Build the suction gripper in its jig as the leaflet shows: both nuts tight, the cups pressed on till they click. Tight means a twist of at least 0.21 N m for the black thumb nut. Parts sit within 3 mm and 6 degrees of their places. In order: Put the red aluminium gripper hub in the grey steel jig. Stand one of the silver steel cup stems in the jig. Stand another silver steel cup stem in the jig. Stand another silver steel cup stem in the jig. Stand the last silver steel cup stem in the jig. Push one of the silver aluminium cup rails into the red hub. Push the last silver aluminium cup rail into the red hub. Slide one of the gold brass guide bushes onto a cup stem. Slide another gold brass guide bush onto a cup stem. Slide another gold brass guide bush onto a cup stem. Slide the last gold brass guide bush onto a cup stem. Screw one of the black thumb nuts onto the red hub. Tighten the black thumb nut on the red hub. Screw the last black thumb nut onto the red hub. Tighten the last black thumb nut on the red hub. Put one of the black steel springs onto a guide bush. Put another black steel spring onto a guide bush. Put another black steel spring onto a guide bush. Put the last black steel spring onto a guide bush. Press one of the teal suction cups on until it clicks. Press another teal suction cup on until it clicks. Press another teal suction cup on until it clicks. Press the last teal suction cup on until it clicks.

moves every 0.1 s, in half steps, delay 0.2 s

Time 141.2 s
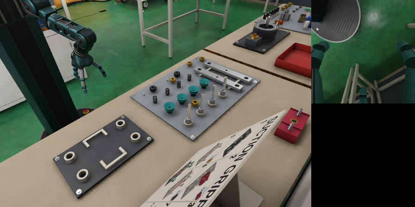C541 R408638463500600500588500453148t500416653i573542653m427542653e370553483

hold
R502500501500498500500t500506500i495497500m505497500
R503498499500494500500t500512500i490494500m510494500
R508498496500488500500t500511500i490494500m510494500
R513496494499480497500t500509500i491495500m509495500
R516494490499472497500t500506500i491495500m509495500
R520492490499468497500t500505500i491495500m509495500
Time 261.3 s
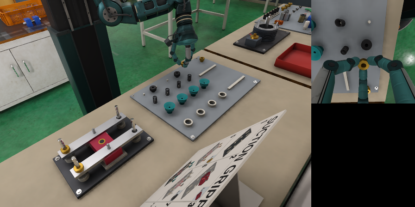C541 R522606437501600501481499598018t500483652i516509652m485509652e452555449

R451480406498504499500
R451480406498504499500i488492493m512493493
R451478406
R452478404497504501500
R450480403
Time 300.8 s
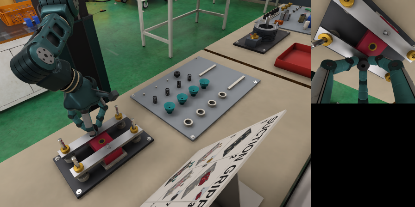C541 R448606353501600492420496440023t500480652i517510652m483510652e429537412

R500498500499610489500i490495495m509494495
R500498500501610492500
R500498500501608492500
R502498501500608494500
R501498503500606494500
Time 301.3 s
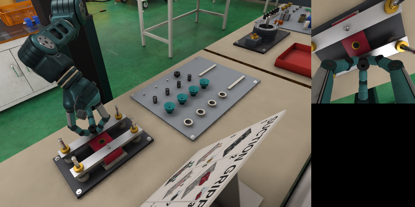C541 R448606353501600494408504539023t500480652i517510652m483510651e427548430

R499498502498602493500
R500498500497576495500
R500498500499536497500
Rt500506498i492496497m507495497
R500498500t500505498i494497497m505496497
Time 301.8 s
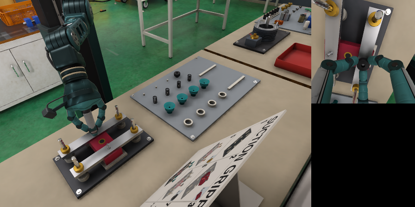C541 R448606353502600493459507591023t500480652i517510652m483510651e430551439

Rm505496497
Rm506495497
Rm506495497
Rm506495497
Rm506495497
Rm506495497
Rm506495497
Rm506495497
Rt500504498i495497498m504496498
Rt500501499i498499499m501499499
Rt500499500i501500500m499500500
Rt500499500i501501500m499501500
R500500500498492499500t500498500i502501500m499501500
R499500502499458504500t500497500i502501500m498501500
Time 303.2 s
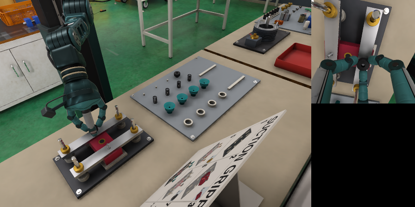C541 R448606353502600493459507591026t500479652i519511652m481511652e430551439

R499502502500424506500i502501500m498501500
R498502499499404508500t500498500i502501500
R499500497497394508500i502501500
R501500498499392508500t500499500m499501501
R500500500499392508500t500499500
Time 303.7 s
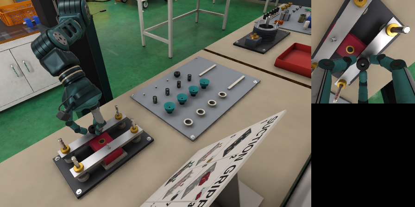C541 R448606353501600492410504543032t500475652i521512652m479512652e428549431

R500498500499390508500
R500498500499392508500m499500500
R500500500501392509500
R500500500501390509500
R501498498499390510500
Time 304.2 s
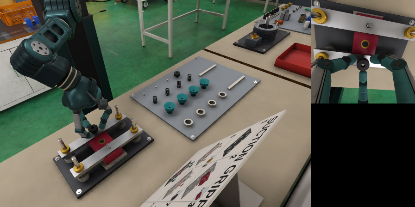C541 R448606353501600491417496444035t500474652i522513652m478513652e429538413

R500498500499392510500
R502498501499392510500
R502498501499392510500
R502500501499390510500
R500500500499392510500
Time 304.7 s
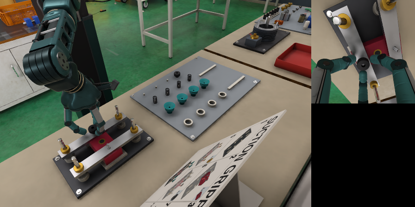C541 R448606353502600491507491401035t500474652i522513652m478513652e437527402

R501500498499392510500
R503500499497392509500
R502500501497390509500
R499500502497390509500
R500500500497392509500
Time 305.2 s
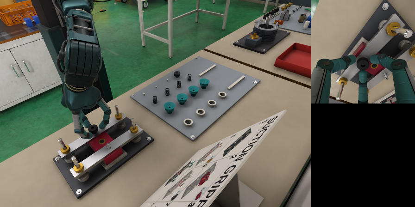C541 R448606353502600493590495456035t500474652i522513652m478513652e443534411

R502502501497392509500
R502502501497392509500
R499500502497392508500
R499500502497392508500
R500502500496392507500
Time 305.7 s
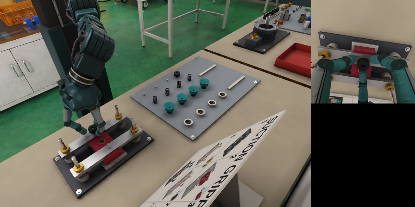C541 R448606353501600493583503555035t500474652i522513652m478513652e439546429

R500502500496396507500
R500500500498402506500
R500498500496422505500
R499498497497462501500
R498502499500490500500
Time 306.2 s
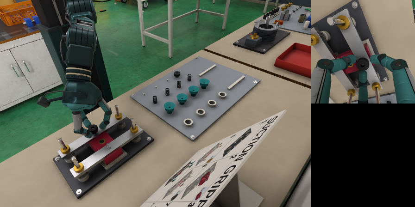C541 R448606353501600492506508599035t500474652i522513652m478513652e432551439

hold
hold
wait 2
R501500503
R501502503
hold
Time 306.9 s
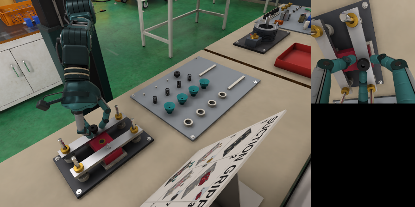C541 R448606353501600492502508600035t500474652i522513652m478513652e432551439

hold
hold
Rt500505500i496498500m504498500
hold
R500500500500502500500t500505500i496498500m504498500
R500500500500508500500t500500501i496498500m504498500
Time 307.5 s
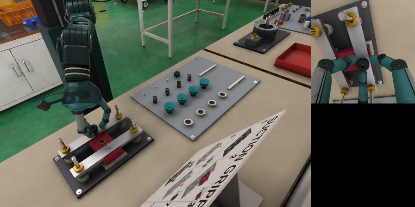C541 R448607353501600492502508600029t500478652i520511653m480511652e432551440

R500500500501540496500t500503498i497498498m503498498
R500500500502576494500t500506497i493496496m507496496
R500500500501596492500t500509496i491495495m510494495
R501498498501606492500
R501498498503608492500i493496497
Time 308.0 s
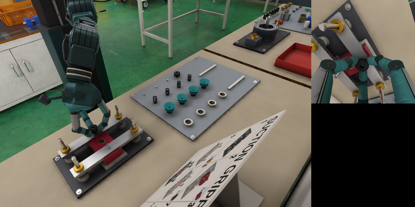C541 R448607353502600492550506587023t500479652i516509651m483510652e435550436

R501498498503610492500
R501498498501610492500m509494495
R501498498501608492500m509494495
R501498498503608491500
R501498498504610489500
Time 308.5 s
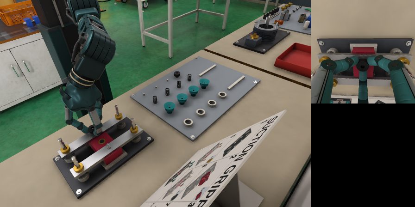C541 R448607353501600491600499501023t500480652i516509651m483510652e442541420

R498498499503610491500
R498498499503608491500
R498498499502608488500
R500498500502610488500
R500498500502612488500
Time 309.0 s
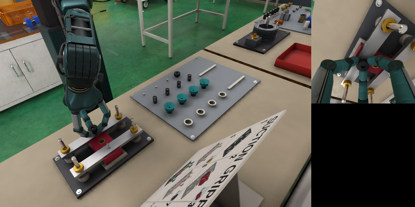C541 R448607353501600492552493415023t500480651i516510652m483510652e441528404

R500498500500610487500
R500498500500610487500
R500498500500610487500
R500498500500610487500
R500498500499610489500
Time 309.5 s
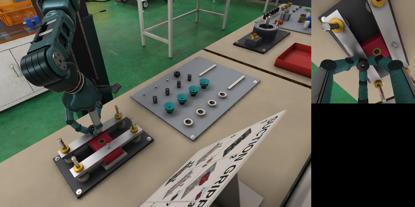C541 R448607353500600492452493412023t500480651i517510652m483510652e432531406

R499498502499610489500
R499498502500610487500
R501498503497610489500
R502498501497610489500
R502498501497610489500
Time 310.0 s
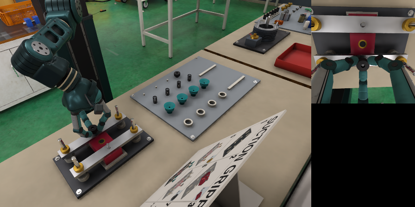C541 R448607353500600493400500497023t500480652i517510652m483510651e427544423

R501498503499612491500i492495496m508494496
R502498501499606491500m508494496
R502498501497600491500m507494496
R502496501496578492500i493495496m507494496
R503496499497538497500i493495496m507494496
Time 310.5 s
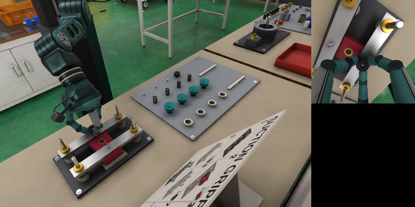C541 R448607353501600494445506583023t500479652i516509652m483510651e429551437

R503496499496510499500i493495496m507494496
R503496499t500506497i495496497m506494497
Rt500505498i497497498m504495498
Rt500503499i498498499m502497499
R503496499500500500500t500501500i499500500m501500500
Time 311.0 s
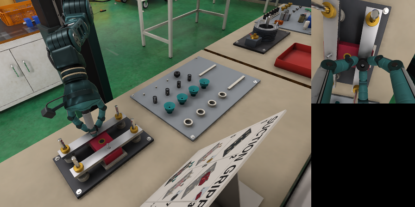C541 R448607353501600492460508591023t500479652i517510652m483510652e430551439

R500498500t500499500i500500499m499500500
R500500500500498500500t500498500i501500500m499501500
R500500500499480502500i501501499m498501499
R500500500499444504500t500497500i502501500
R500502500498414506500
R500502500499400508500
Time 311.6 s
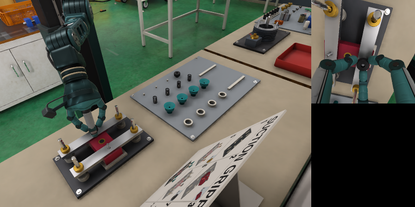C541 R448607353501600492449508586028t500477652i519511652m481511651e429551438

R499500497499394508500
R499498497497390508500i501501500m499501501
R500498500497392508500i502501501
R500500500499392508500t500499500i502501501m498501501
R500500500501392511500
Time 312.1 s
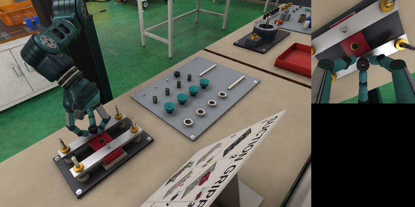C541 R448607353502600491400502505032t500475652i520512652m479512652e427545423

R500500500501392511500i501501500
R500500500499392510500
R500498500499392510500
R502498501499392510500
R503498499499392510500
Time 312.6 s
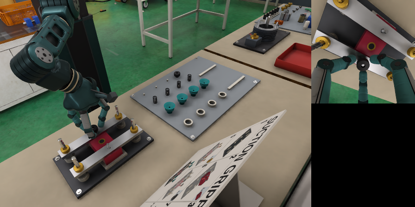C541 R448607353502600491445493417035t500474652i522513652m478513652e432532407

R500500500499392510500
R500500500499392510500
R502500501499392510500
R503500499499390510500
R503500499497390509500
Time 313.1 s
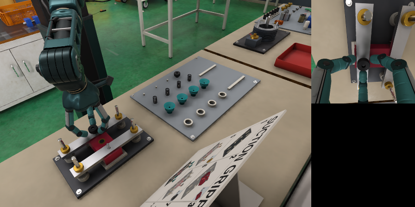C541 R448607353502600492544491411035t500474652i522513652m478513652e441528404

R502500501497392509500
R499500502496392511500
R500500500495392509500
R502500501497392509500
R499500502497392509500
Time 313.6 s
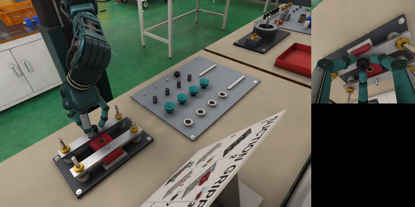C541 R448607353502600492600498494035t500474652i522513652m478513652e442541420

R499502502497392509500
R499502502497392508500
R500500500497392508500
R500500500496398507500
R500500500496406505500
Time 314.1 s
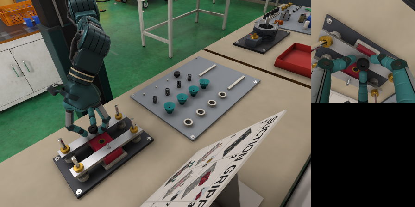C541 R448607353501600493556505583035t500474652i522513652m478513652e435550436

R500500500497438503500
R501500498497476501500
R500502500
hold
Rt500502500i499499500m501499500
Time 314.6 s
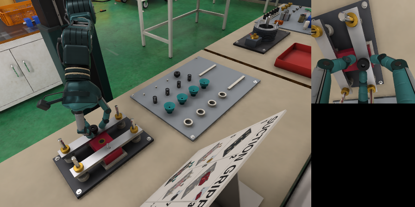C541 R448607353501600491502509600035t500474652i522513652m478513652e432551440

Rt500505500i496498500m504498500
Rt500505500
Rt500505500i496498500m504498500
R500500500502504501500t500501500i499500500m501500500
R500500500501534496500t500504498i495497498m504497498
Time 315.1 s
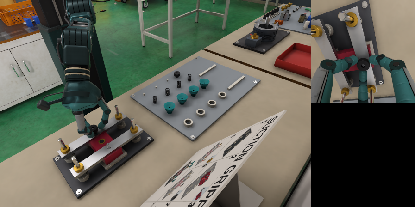C541 R448607353502600491502509600026t500479653i519511653m481511652e432551440

R501500503502572494500t500507497i491495496m509495496
R501500503503594492500t500509496i489494495m511494495
R500500500503604492500i491495495
R500500500501608492500m509495496
R502498501501608492500i492495496
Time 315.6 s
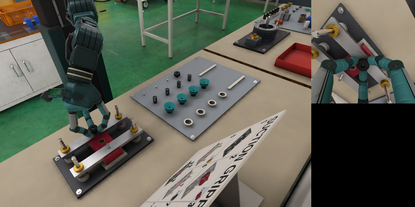C541 R448607353502600492564505577023t500480652i517510652m483510652e436549434

R500498500503608491500m509494495
R501498498503608491500
R501498498503608491500
R503498499503610491500
R501498498503610491500
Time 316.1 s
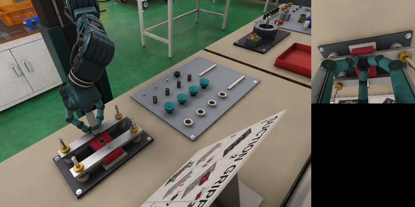C541 R448607353502600491599497485023t500481652i517510652m483510652e443539417

R501498498503608491500
R501498498501610490500
R501498498501608490500
R501498498502608488500
R501498498500610487500
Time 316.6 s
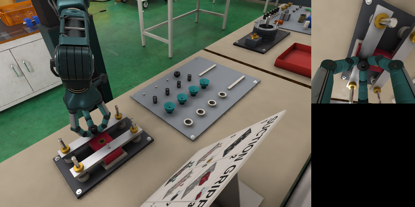C541 R448607353501600492536492407023t500481652i517510652m483510652e440526403

R500498500499610489500
R500498500501608490500
R498500499501608490500
R498500499501608490500
R500498500499608489500
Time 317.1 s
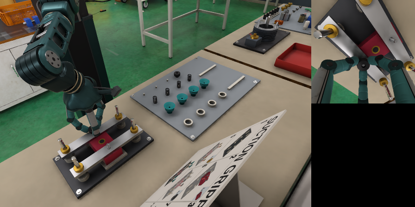C541 R448607353501600492437494422023t500481652i517510652m483510652e431534408

R500498500499610491500
R500498500501608492500
R499500502501608490500
R499500502499608489500
R499498502499608491500
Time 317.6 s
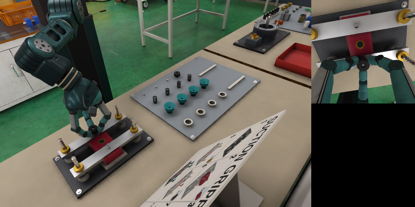C541 R448607353501600493401502515023t500480652i517510652m483510651e427546426

R499498502501606492500
R499498502501600492500
R500498500500584494500i491494495m508494496
R500498500499546497500
Rm508494496
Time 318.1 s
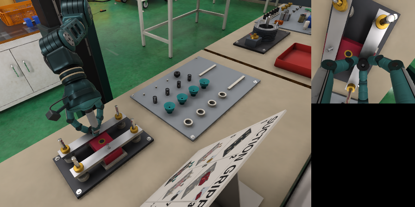C541 R448607353503600492455508589023t500480652i517510652m483510651e429551439

Rt500506497i494496497m506495497
Rt500505498i495496498m505496498
Ri495496498m505495498
Ri495496498m505495498
R500496500i495496497m505495497
Ri495496497m505495497
Ri495495497m505495497
Ri495495497m505495497
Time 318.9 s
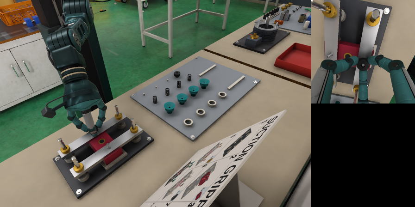C541 R448607353502600492459508591024t500480652i517510652m483510652e430551439

Ri495495497m505495497
Ri495496498m504495498
Rt500502499i498498499m502498499
Rt500499500i501500500m499500500
R500498500
R500500500500498500500t500498500i501501500m499501500
R499502502499470504500t500497500i502501500m498501500
R499502502500432506500t500497500i503502500m497501500
R499502502499410508500t500497500
R498500499499400508500m498501500
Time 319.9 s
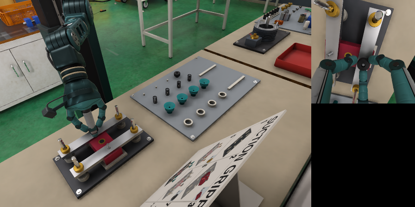C541 R448607353501600491445508583029t500476652i520511652m480511652e429551437

R499500497499396508500
R501500498499396508500
R500500500499396508500
R500500500499396508500
R500500500499396508500
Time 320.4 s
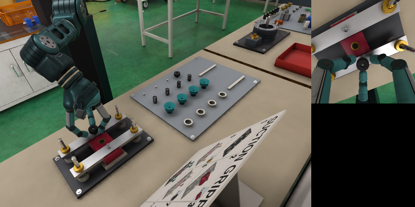C541 R448607353501600491400501502034t500474652i522513652m478513652e427544423

R500498500499398508500
R500498500499398510500
R501500498499398510500
R503500499499396510500
R502498501499396510500
